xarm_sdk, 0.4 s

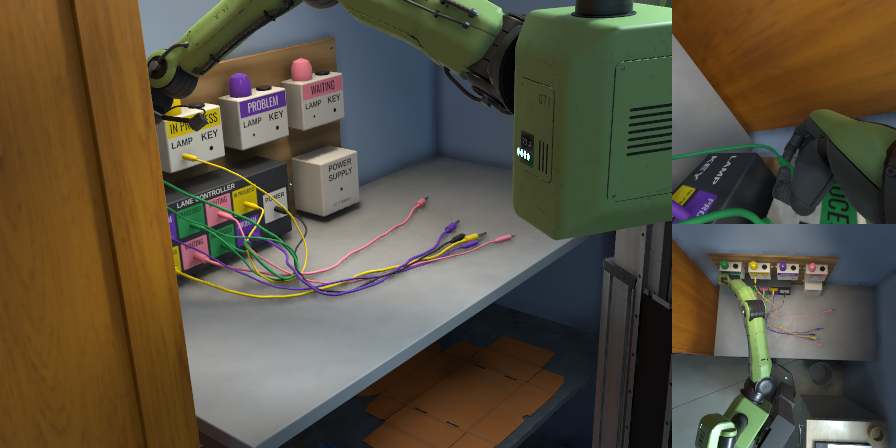R 612 -545 1040, 20 -48 -86, 85 52 -9, 0, tips 17 35 105, 19 55 107, 6 43 71, -10 40 63. Base. Camera 587 816 1455, -24 -90 -36, -96 28 -6
arm.set_servo_cartesian([611.8, -544.9, 1040.2, -174.0, 30.7, 124.5])
arm.set_gripper_position(0)
arm.move_thumb(17.4, 34.8, 105.3)
arm.move_index(19.4, 55.4, 107.5)
arm.move_middle(6.2, 43.4, 71.3)
arm.move_ring(-9.8, 40.2, 62.8)
base.move(0.0, 0.0, 0.0)

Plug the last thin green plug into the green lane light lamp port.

arm.set_servo_cartesian([611.7, -544.6, 1040.3, -174.3, 30.7, 124.5])
arm.move_thumb(18.5, 43.3, 101.5)
arm.move_index(20.5, 47.7, 102.8)
arm.move_middle(6.2, 43.5, 65.4)
arm.move_ring(-9.8, 40.7, 57.9)
base.move(-0.1, 0.0, 0.0)
